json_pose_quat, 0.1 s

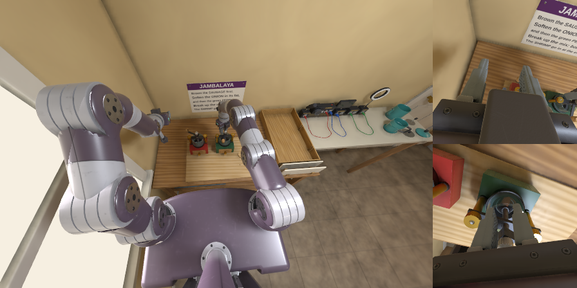R 603 -113 1041, -1 0 -100, 48 -88 0, 26. L 538 211 1303, 82 4 -57, 5 -100 0, 50. Base. Camera 12 -6 1842, 52 -5 -85, -10 -100 0
{"right": {"position": [0.603, -0.113, 1.041], "rotation": [0.001, 0.969, 0.246, -0.004], "gripper": 0.026}, "left": {"position": [0.538, 0.211, 1.303], "rotation": [0.011, -0.885, -0.020, -0.465], "gripper": 0.050}, "base": [0.000, 0.000, 0.000]}

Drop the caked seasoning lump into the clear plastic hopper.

{"right": {"position": [0.604, -0.112, 1.059], "rotation": [-0.002, 0.969, 0.246, 0.001], "gripper": 0.032}}
